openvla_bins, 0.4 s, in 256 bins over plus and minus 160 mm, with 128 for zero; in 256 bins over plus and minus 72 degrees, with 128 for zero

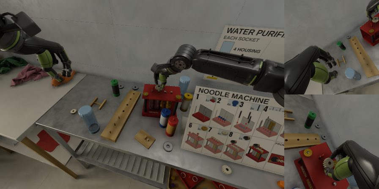R 85 -44 609, 0 73 69, -43 -62 66, 14, tips 16 26 124, 16 65 125, 7 45 63, -10 43 56, -22 42 51. L -252 -60 388, 1 72 69, -19 68 -71, 12, tips 15 -33 124, 23 -60 125, 7 -61 125, -10 -41 66, -22 -39 60. Base. Head 1 43. Camera 1402, 0 -73 -69

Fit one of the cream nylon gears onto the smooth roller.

129 130 131 128 127 127 0 128 128 128 128 128 128 128 128 128 128 128 128 128 128 128 128 128 128 128 128 128 32 128 128 128 128 128 128 128 128 128 128 128 128 128 128 128 128 128 128 128 128
